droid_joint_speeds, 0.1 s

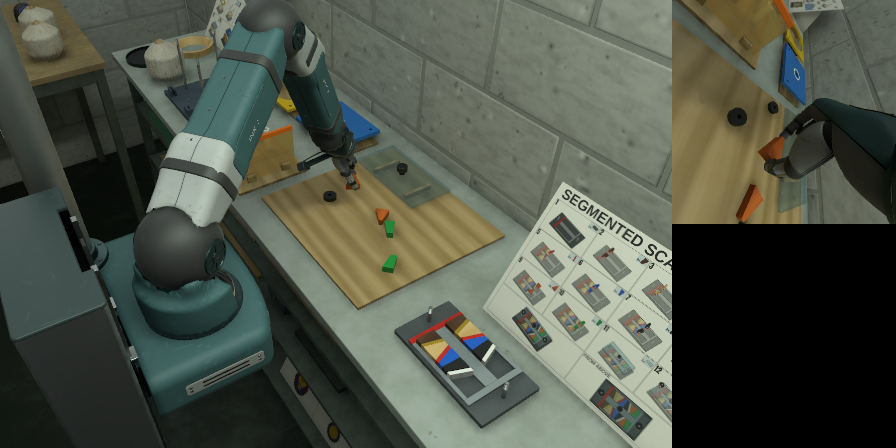R joints -37 54 97 -12 -32, 565 374 92, 31 -17 -94, 47 88 0, 24, tips 15 19 125, 15 71 126, 7 44 63. Torso joints 789. Base. Camera -55 -600 939, 38 65 -65, 86 -52 -2

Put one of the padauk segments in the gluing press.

[0.30, -0.35, 0.86, -0.48, -0.01, 0.91, 0.000, 0.000, 0.000, 0.000, 0.000, 0.000, 0.000, 0.000, 0.000, 0.001, 0.000, 0.000, 0.00]
